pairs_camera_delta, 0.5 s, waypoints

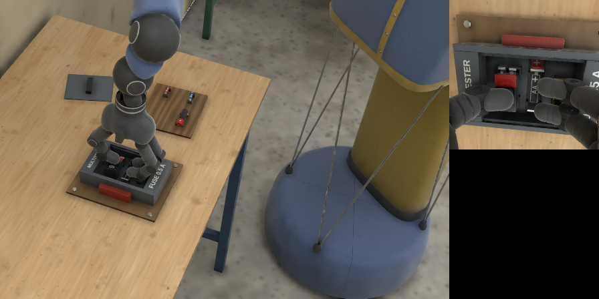R -213 35 1586, -17 66 73, 93 34 -10, 23, tips 0 -23 156, 15 23 161, -15 23 160. Base. Camera 1243, 10 -68 -73

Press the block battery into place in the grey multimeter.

position x=+2 y=+6 z=-8 rotation rx=+0.5 ry=+0.4 rz=-0.8 grip=+8 thumb thumb_x=+0 thumb_y=-8 thumb_z=+10 index index_x=+0 index_y=+0 index_z=+0 middle middle_x=+0 middle_y=+0 middle_z=+0
